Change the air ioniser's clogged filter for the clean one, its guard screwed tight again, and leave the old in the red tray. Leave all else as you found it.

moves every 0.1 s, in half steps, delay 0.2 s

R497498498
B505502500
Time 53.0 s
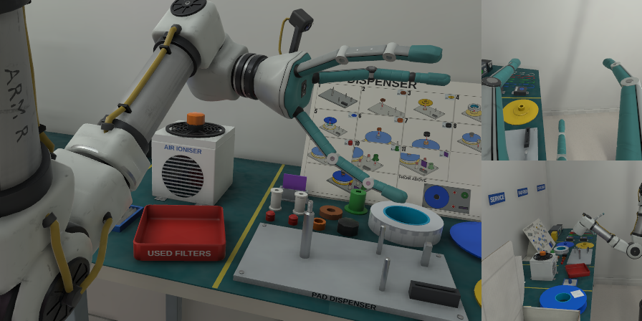C518 R551520362584507447447530421175t500404700i583548700m417548700e456548321

B516507500
B528512500
B532513500
B525510500
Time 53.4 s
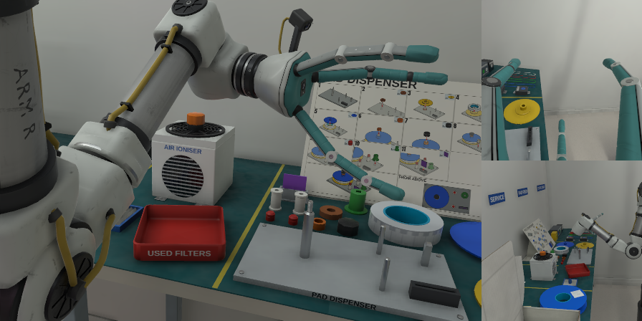C518 R551520365584508447447530421175t500404700i583548700m417548700e455548324

hold
hold
R506498489
hold
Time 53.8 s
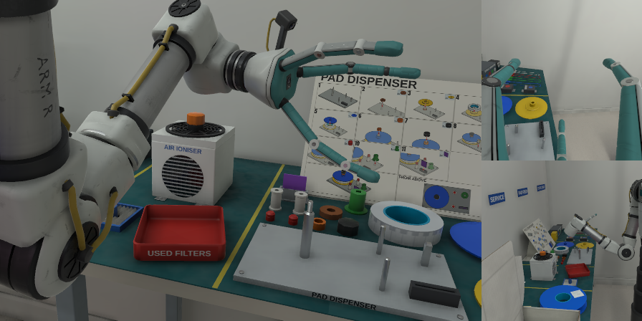C518 R548520376584507447447530420175t500404700i583548700m417548700e453548335

hold
hold
hold
hold
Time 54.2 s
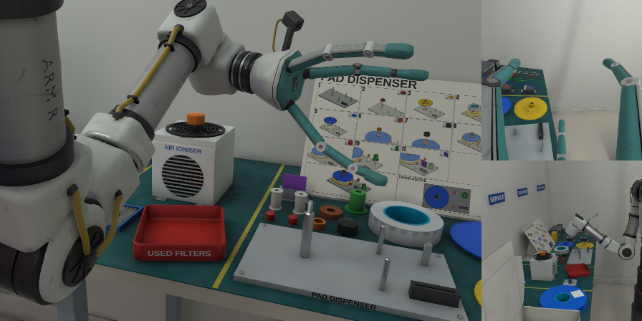C518 R549520375584507447447530421175t500404700i583548700m417548700e454548334

hold
hold
R498498523500490493500t500501500i499500500m501500500
R499496549498478486500t500507500i494497500m506497500
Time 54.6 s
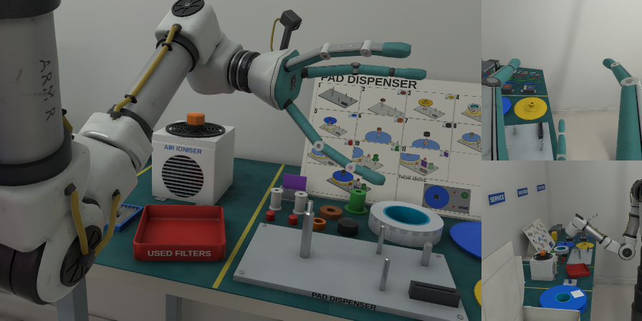C518 R549520375584507447447530421175t500404700i583548700m417548700e454548334

R500496584498462476500t500512500i490494500m510494500
R500496607497450470500t500511500i490494500m510494500
R499498622498440466500t500511500i491494500m509494500e553516452
R498498626498434466500t500511500i491494500m509494500e566516445
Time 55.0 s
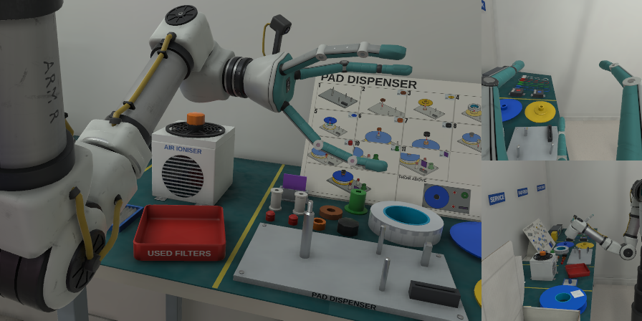C518 R550519387592498461464534413156t500416700i573542700m427542700e456549331

R496498622499430467500t500511500i491495500m509495500e577516437
R494498618498428469500t500511500i490495500m510495500e583512435
R494498612499428472500t500511500i490495500m510495500
R493498607498428473500t500511500i490495500m510495500
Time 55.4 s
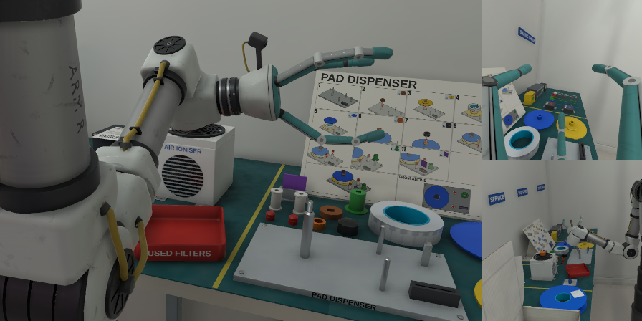C518 R551518409598480496504536407129t500430700i561535700m439535700e467552322

R492498598498426476500t500511500i490494500m510494500
R490498594497424478500t500511500i490494500m510494500
R488498586497424480500t500511500i490494500m510494500
R486496582496424482500t500512500i490494500m510494500e633466439
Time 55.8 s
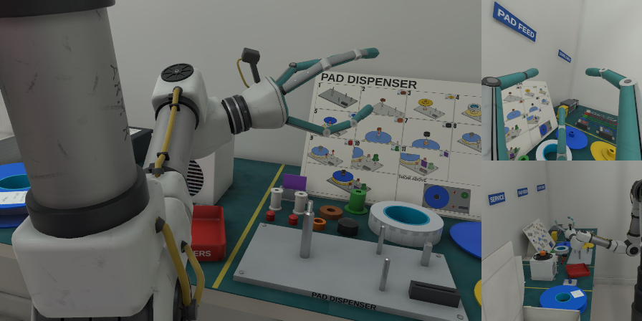C518 R549517426590468529540533414103t500443700i550529700m450529700e478552315

R483496577494424485500t500512500i490494500m510494500
R482496571490424487500t500512500i490494500m510494500
R480496567487424490500t500502500i498499500m502499500
R477496560485424494500t500511498i486492497m514492497
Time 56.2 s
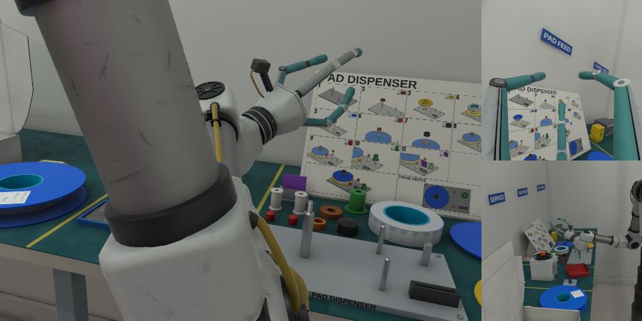C518 R546516444563461567577525441069t500460700i536521700m464521700e503546303

R474496555484424495500t500503500i498499500m502499500
R472496551481424498500t500503500i497498500m503498500
R468494546477426500500
R463494543472428501500
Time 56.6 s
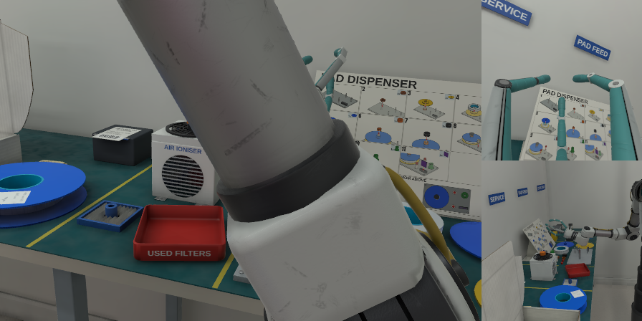C518 R540516455529466589595519476056t500466699i530517699m470517699e522535299

R458494536468430503500
R455496531462432504500
R449496525458434506500e558440526
R440494520454438505500e564426538
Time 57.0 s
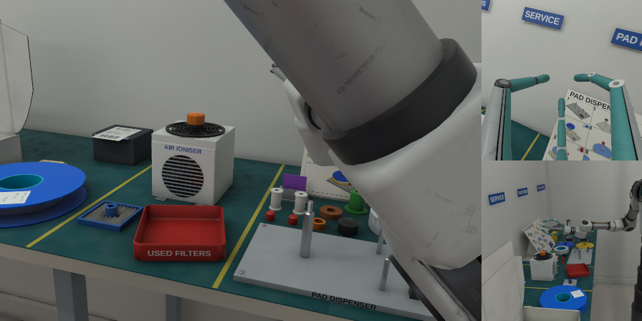C518 R533517462497478598598519507056t500466699i530517699m470517699e534525299

R432494514448444506500e571408545
R426494509442448504500
R422498501436456502500
R418500496432464501500
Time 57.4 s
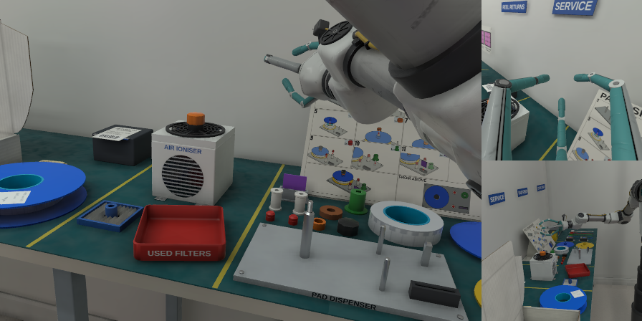C518 R521519465465502594590528533056t500466699i530517699m470517699e545513304

R410504490428476496500
R406506490426486492500
R401508489425498487500
R398510489427510481500
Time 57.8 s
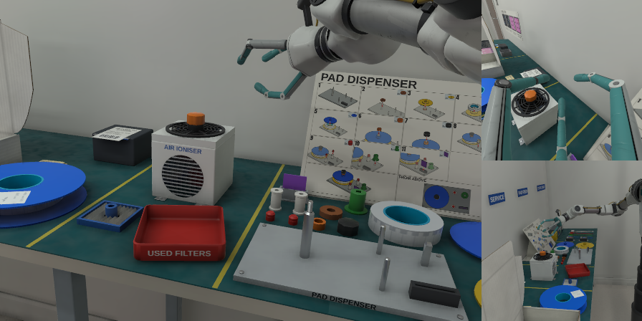C518 R505522464447538576583543536056t500466699i530517699m470517699e554496317

R398512489430522473500
R399512492437530468500
R402512497446538462500
R407514501455544457500
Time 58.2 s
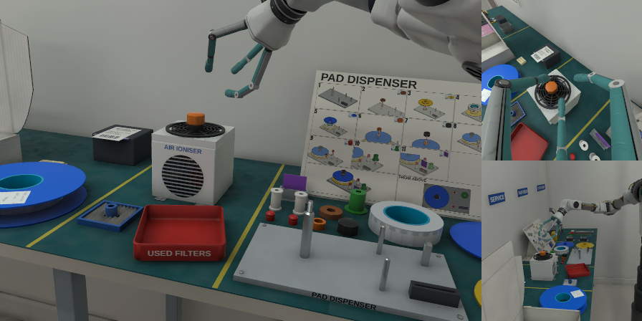C518 R491526461456567560588544517056t500466699i530517699m470517699e552495330

R412516507463548453500
R423514510473546452500
R446508509482534464500
R470502503491520478500
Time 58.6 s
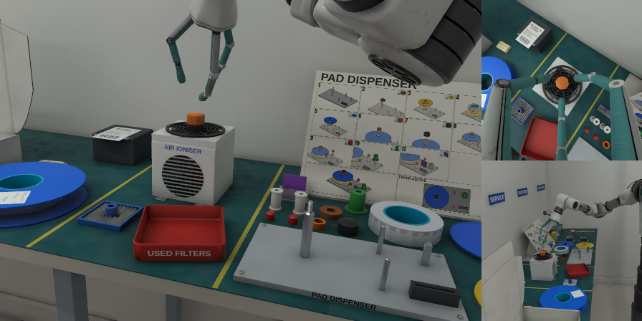C518 R478531461490588546596520483056t500466699i530517699m470517699e537496360

hold
R498498496
hold
hold
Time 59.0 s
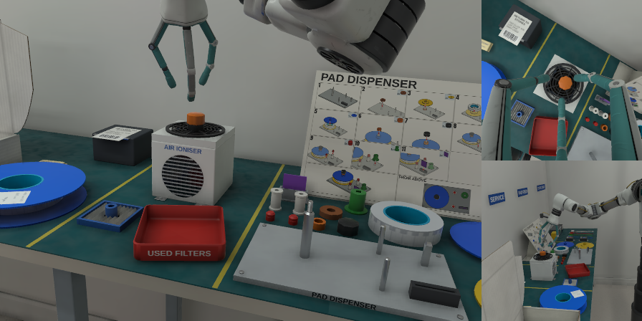C518 R475531462502590543596510474056t500466699i530517699m470517699e532496367

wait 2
R494496498
hold
R492496497
hold
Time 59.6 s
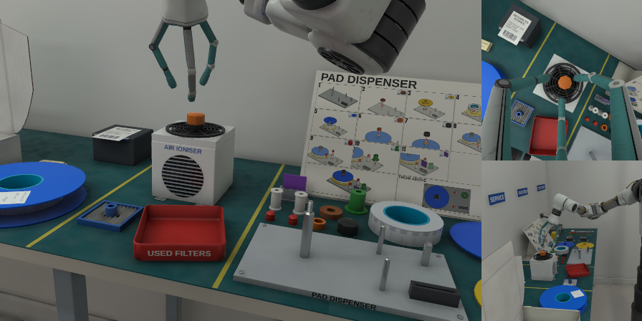C518 R475531462502590543596510474056t500466699i530517699m470517699e531496367

hold
hold
R505510506489510504500t500502500i498499500m502499500
R511520516477518508500t500504499i495497499m505497499
R513528522468524509500t500516496i480488495m520489495
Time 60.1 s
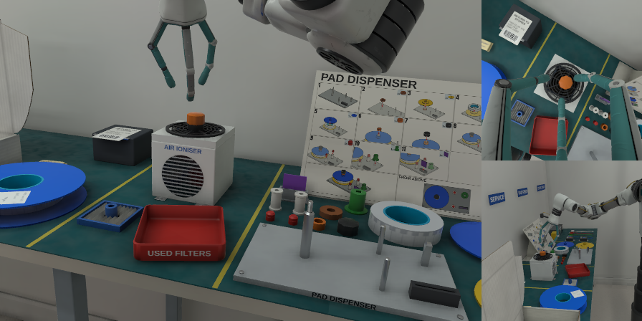C518 R474531462502591542596510474056t500466699i530517699m470517699e531496368

R513528522464528511500t500502500i497498500m503499500
R510526520463530510500i504503502m496503502
R510528517462530507500i510506503
R508530516462530507500m496502501
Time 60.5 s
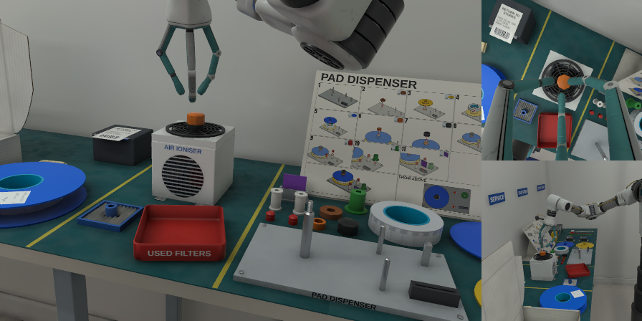C518 R477536464501596526591510460035t500474698i520511698m480512698e525495374

R506534515465528504500t500502500i497498500m503498500
R506542509473522502500t500504500i496497500m505497500
R502544504482514501500t500504500i496497500
R500534500t500504500i496498500m504497500e488502506
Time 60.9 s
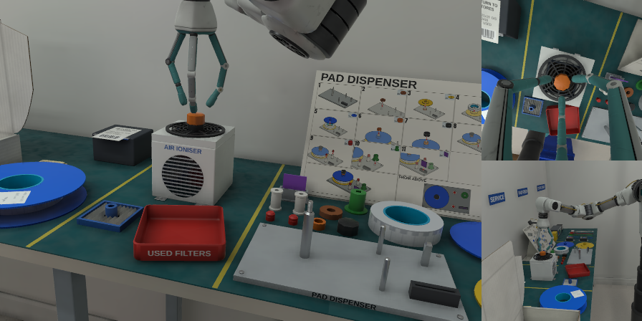C518 R479542466500600506583503444044t500471699i524514700m476514700e516493382

Rt500504500i495498500m504497500
Rt500504500i495498500m504497500
R498500499t500499500i496497500m501500500
Rt500506498i492495497m509495497
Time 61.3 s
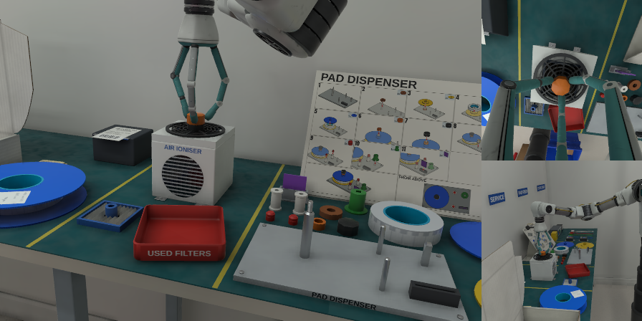C518 R479547466500600500580500441034t500476699i519511700m480512700e515493383

Rt500521493i474485489m527484489
R498500499501498498500t500528490i467481484m535480484
R498498499501478498500i469481485
R498498499500452500500
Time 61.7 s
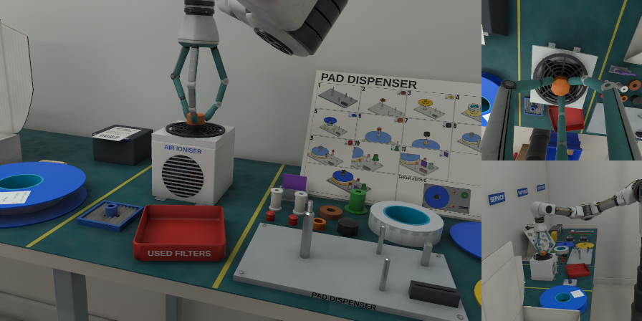C518 R479547466500600500580500441030t500477699i517510699m481511699e515493383

R498498499500414500500t500528490i468479484m535478483
R497498498500384500500t500531488i466475481m541478479
R496498495500364500500t500535486i465470479m548478475e519470502
R495496494500356500500t500537485i466468478m552479473
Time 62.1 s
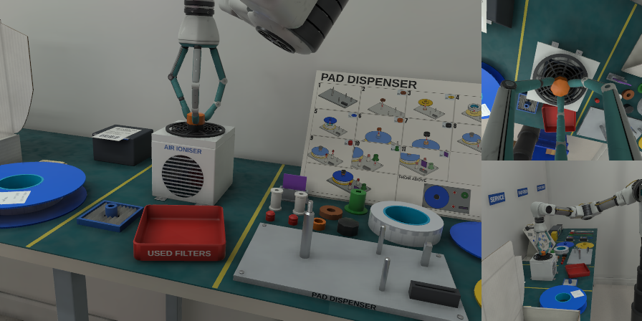C518 R479548466500600500594500466029t500477698i512513698m478507699e516491383

R498496493500352500500i466468478
R498496496500350500500i461470477m547475475
R500496497500350500500t500533487i460474478m539474479
R498498499500352500500t500525492i467481485m526478487e512470504
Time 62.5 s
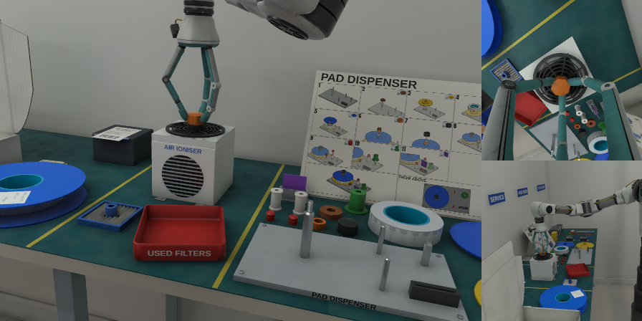C518 R479548466500600500595500532028t500478698i517509699m485512698e518488383

R497498498498352499500m525477487
R498498496498352499500t500530489i462479481m530475483
R498498496498352499500t500533488i458476478m535472480
R501498496498352499500t500537485i454473474m540470476
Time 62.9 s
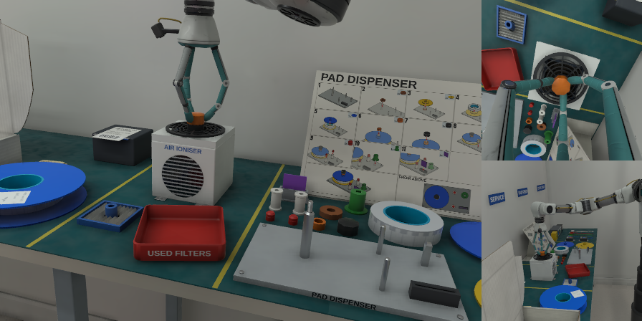C518 R479547466500600500542500591029t500477698i519509699m486512699e520483383

R501498496500352500500m539469476e507480500
R501498496500352500500
R502498494500352500500t500536486m539468476
R502498497500352497500e505476504
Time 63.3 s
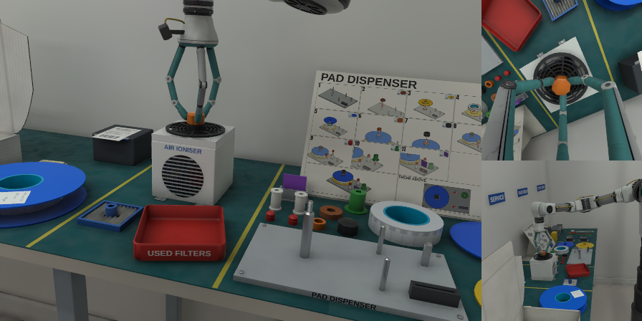C518 R478547466500600500454500589028t500478698i518510699m485512699e521479384

R502498497500352497500
R504498498500352497500
R504498498500352497500m539467476
R504498498501352498500
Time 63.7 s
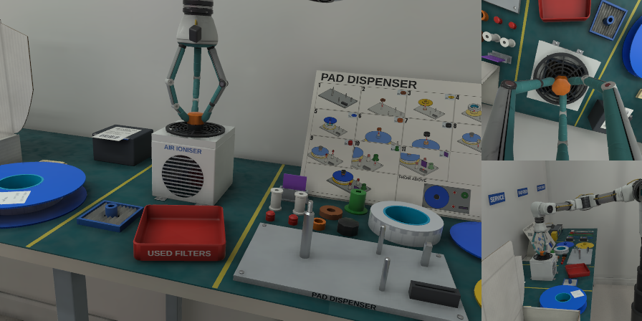C518 R478547466500600500404500527028t500478698i518510699m485512699e522476384

R504498498501352498500i455473474m539466475
R506498499501354498500e503482502
R504498501500354497500
R503496502500352497500i458471476
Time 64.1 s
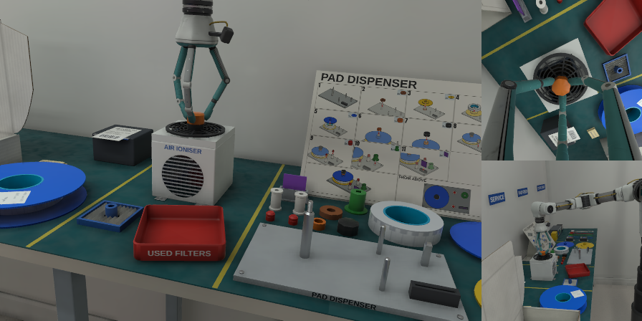C518 R478547465500600500414500449028t500478698i516511698m483511699e523474384

R502496504500352500500i460470477m543469475
R500496503500352500500
R500496503500352500500i462469477m545470474e500484503
R499496502501360498500t500527491i470477485m535477483
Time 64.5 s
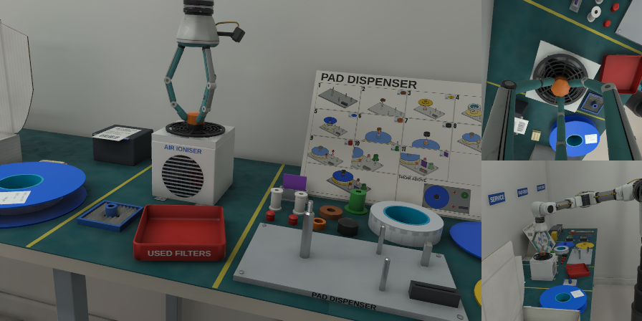C518 R479547465500600500478500403028t500478698i514512698m481509699e523472384

R498496503501398498500t500510497i490492496m512492496
R497498500t500499500i500501500m499500500
Ri501501500m499501500
R496498499500502500500t500499500i502501500m499501500
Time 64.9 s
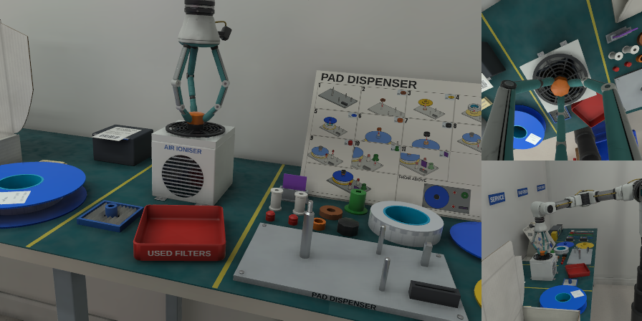C518 R479547465500600500545500411030t500477698i514512698m480510699e523470385

R496498499500544500500t500498500i502500500m499501500
R496498499500588500500t500497500i503500500m498501500
R497498498501620498500
R497498498501634498500t500501500e500508497
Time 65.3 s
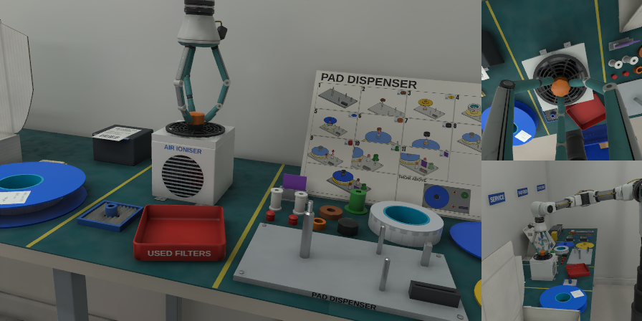C518 R479547466500600500544500410035t500475698i516514699m478511700e523470385

R497498498500640500500
R498496499502642501500t500501500i504501500m499502500
R498496499500642500500t500499501i505501501
R498498499500642500500
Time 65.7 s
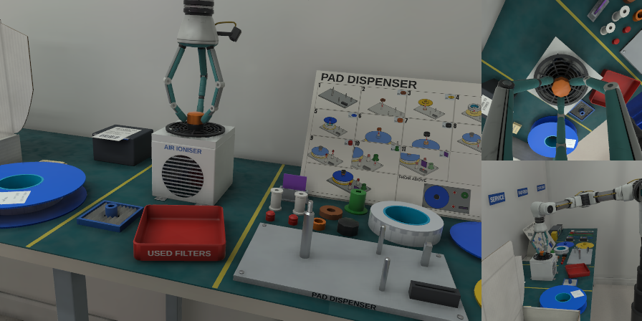C518 R479547466500600500468500405038t500474698i519514699m476512700e523472384

R497498498500642500500t500498501e497512500
R497498498500642500500i502500500
R498496499500642500500
R498498499500642500500t500499500m500501500
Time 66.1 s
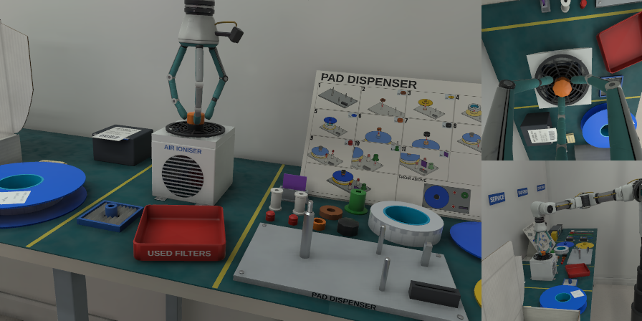C518 R479547466500600500416500446043t500473699i523515700m475514700e523474384

R498498499500642500500e496514499
R497498498500642500500
R497496498500644500500
R497498498500644500500
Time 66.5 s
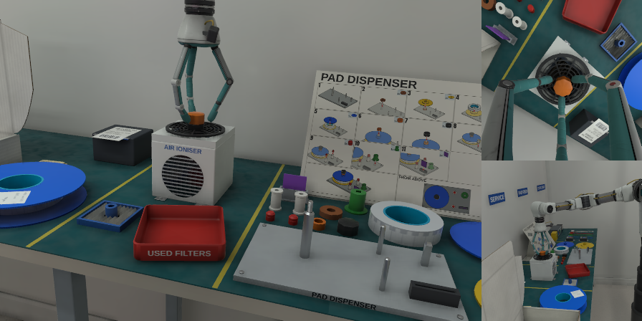C518 R479547466500600500405500530045t500471699i525515700m475514700e522477384

R497498498500642500500
R498498499500642500500e494514501
R498498499500642500500
R498498499500642500500
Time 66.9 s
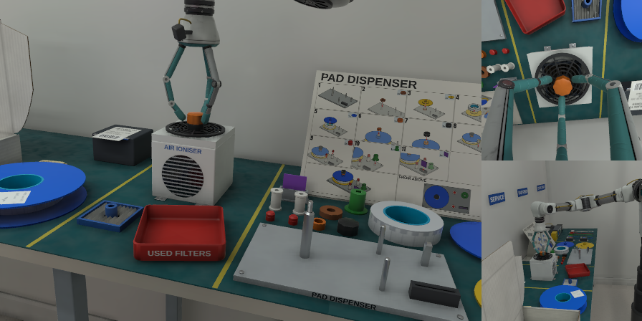C518 R479547466500600500446500584045t500471699i525515700m475515700e521479384

R497498498500642500500
R497498498500642500500
R498496499501644498500e491520498
R497498498500644500500
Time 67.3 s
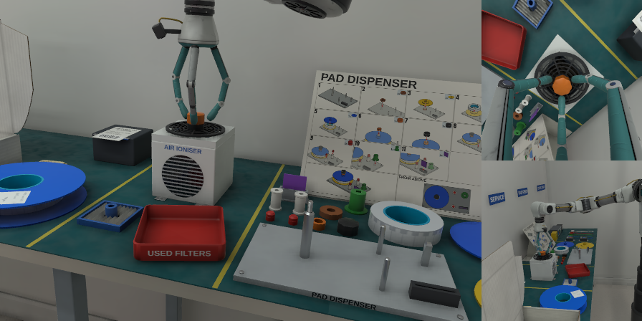C518 R479547466500600500520500598045t500471699i525515699m475515700e520482383

R498496499501642498500
R497498498500642500500
R497498498500642500500e488524499
R498498499500642500500t500502500i498498500m503498500
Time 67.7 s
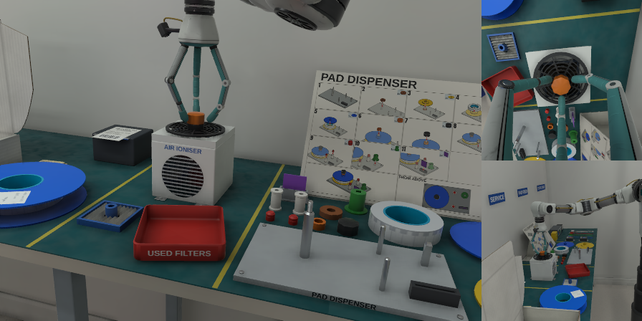C518 R479547466500600500589500547045t500471699i525515699m475515700e518487383

R498498499500642500500t500505500i496497500m505497500
R498498499501636498500
R497498498501600498500t500505500i496498500m505497500
Rt500499500i496498500m504497500
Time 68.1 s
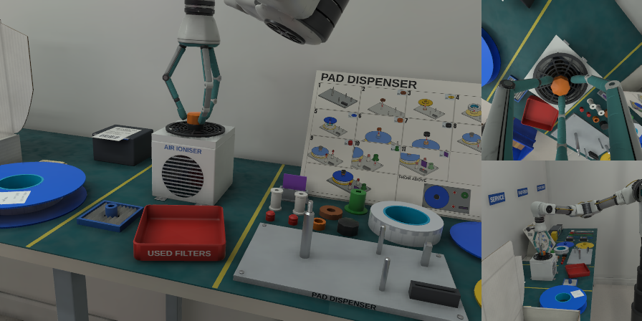C518 R479547466500600500596500471038t500474699i522513699m479512700e516491383

R498496499500524500500i496498500m500499500
Ri496498500
Ri496497500
Rt500502500i498499500m503497499
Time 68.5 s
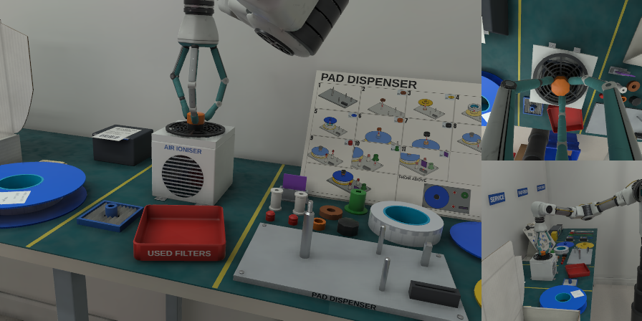C518 R479547466500600500581500441034t500474700i518511700m480512700e515493383

R497498498500492500500t500514496i483490493m519488493
R497498498500456500500t500524492i471483487m531481487e509484502
R497498498501414498500t500521493i473485488m527483489
R497496498501382498500t500515496i480487492m521487492
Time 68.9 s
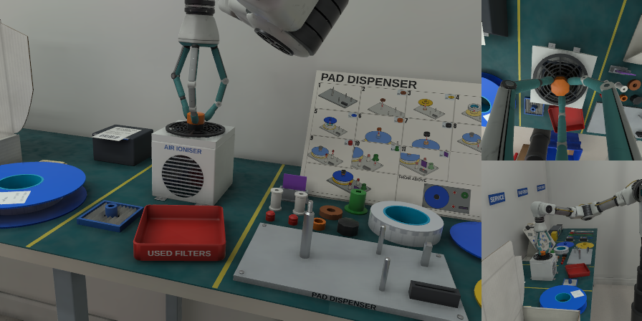C518 R479547466500600500581500441031t500475699i517510700m481512700e515493383

R497496498500366500500t500513496i483488493m519488493
R497496498500360500500m519489493e515470504
R498496496498358499500t500515496i481487492m521488492
R498496496500356500500t500516495i479486491m522487491
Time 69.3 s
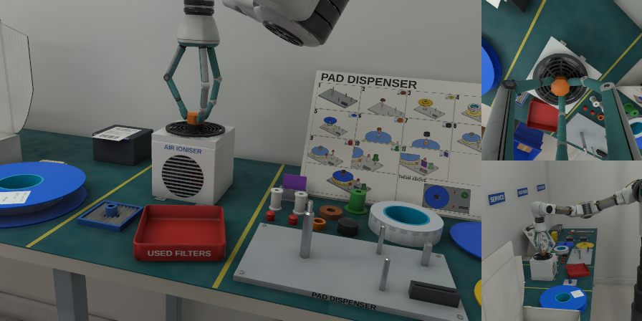C518 R479547466500600500600500490030t500476699i516510699m482511699e517490383

R499496494498356499500t500517495
R499496494500356500500t500516495i479486491m521487492
R499496494498356499500i479487491m520487492e510474503
R499496494498358499500
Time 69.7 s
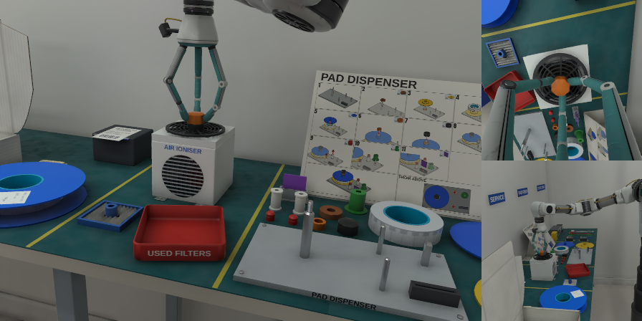C518 R479547466500600500577500563030t500476698i516510699m483512699e519485383

R501496496498358499500
R504496495498358499500t500514496i480486491
R504496495498356499500e507478500
R504496495500356500500
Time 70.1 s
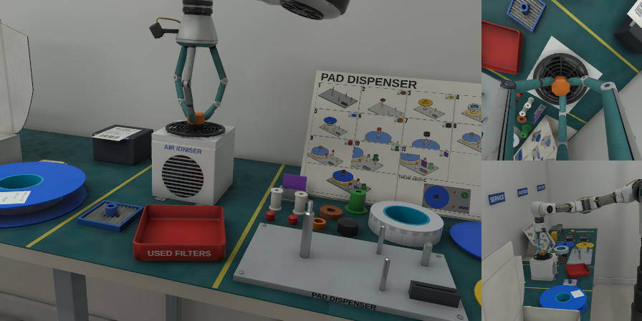C518 R478547466500600500510500599030t500477698i517510699m483512699e520482384

R504496495500356500500
R505496496498358499500e504480501
R504496498500358497500
R504496498500358497500
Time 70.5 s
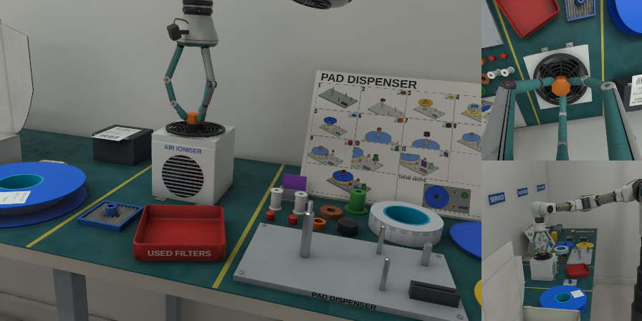C518 R478547466499600500429499571030t500477698i517510699m483513699e522478384

R506496499501358498500i480487492m519485493e505478504
R506496499501358498500
R504496501500356500500
R504496501500356497500
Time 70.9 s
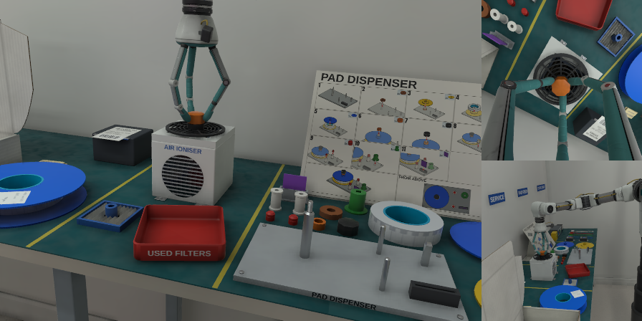C518 R478547465500600500400500500030t500477698i517510699m483513699e523475384

R503496502500356497500i479485492m520485492
R503496502501358498500
R502496501501358498500e500486503
R502496501500358500500
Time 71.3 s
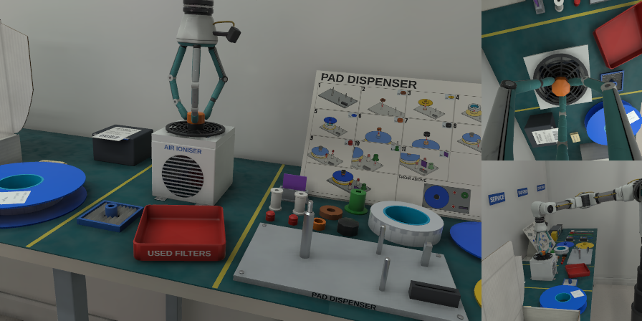C518 R479547465500600500423500437030t500477698i516511699m482513699e523473384

R500496503501356498500
R500496503501356498500
R499496502501364498500t500510497i486488494m516490494e500486503
R499496502500402500500t500504499i495496498m506497498
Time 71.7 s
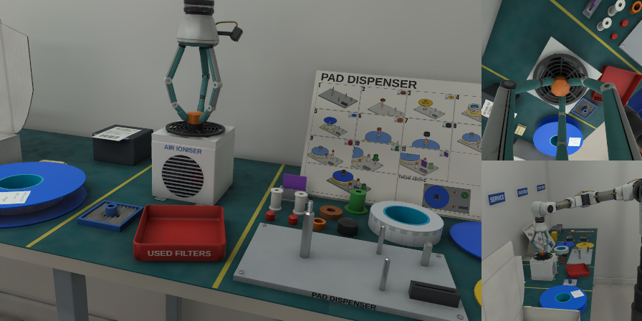C518 R479547465500600500490500401030t500477698i515510699m481512699e523472384

Rt500499500i501500500m500501500
Ri501501500m499501500
R496496499502502501500t500498500i502501500m499501500
R496498499503544500500t500498500i502501500m499501500
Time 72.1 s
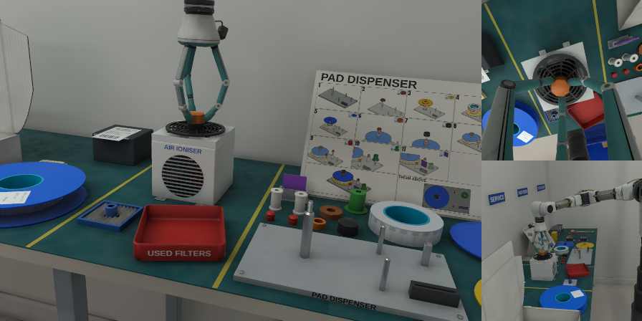C518 R479547466500600500547500412032t500476698i516511699m480512700e523470385

R497498498501586498500t500497500i503501500m497502500
R498498499500618500500t500499500
R498498499500634500500t500501500e497508500
R498498499500640500500t500501501i505502500m498500500
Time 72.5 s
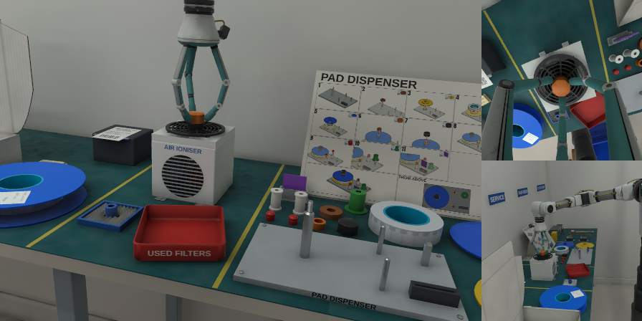C518 R479547466500600500533500405038t500473698i519513699m478515700e523470385

R497496498500640500500t500499501
R497496498500642500500i504501500
R497498498500642500500
R497498498500642500500t500499500e498512499
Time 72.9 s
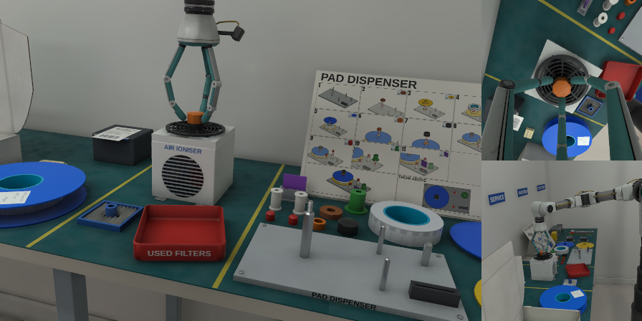C518 R479547466500600500451500413044t500473699i524515699m475515700e523472384

R497498498500642500500
R498498499500640500500
R498498499500642500500
R498498499500642500500e496514499
